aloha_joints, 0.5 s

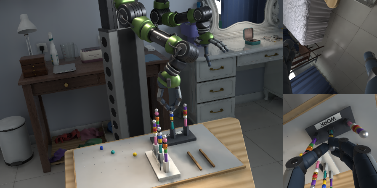R joints -3 35 40 -28 -104 -45, 603 -246 169, 0 0 -100, 67 74 0, 0, tips 0 -10 145, 12 5 145, -12 8 147. L joints 0 -18 119 -2 -100 -3, 438 224 246, 65 0 -76, -75 6 -65, 126, tips 0 75 145, 12 -74 147, -12 -74 147. Torso joints 820. Base. Camera 1453 -957 670, -77 52 -37, 59 81 -9
[0.001, -0.317, 2.079, -0.033, -1.743, -0.052, 1.00, 0.000, 0.075, 0.145, 0.012, -0.074, 0.147, -0.012, -0.074, 0.147, -0.049, 0.614, 0.699, -0.490, -1.815, -0.783, 0.00, 0.000, -0.010, 0.145, 0.012, 0.005, 0.145, -0.012, 0.008, 0.147, 0.820, 0.000, 0.000, 0.000]

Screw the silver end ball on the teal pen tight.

[0.001, -0.317, 2.079, -0.033, -1.743, -0.052, 1.00, 0.000, 0.075, 0.145, 0.012, -0.074, 0.147, -0.012, -0.074, 0.147, -0.042, 0.641, 0.655, -0.456, -1.835, -0.716, 0.00, 0.000, -0.005, 0.143, 0.012, 0.004, 0.144, -0.012, 0.003, 0.145, 0.820, 0.000, 0.000, 0.000]
